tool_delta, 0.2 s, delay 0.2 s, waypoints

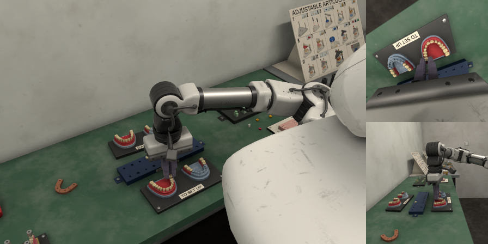R -42 647 653, 0 100 0, -93 0 -36, 7. Base. Camera 689, -1 60 80, 100 1 0

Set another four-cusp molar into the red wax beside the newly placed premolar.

R500500514500500500493
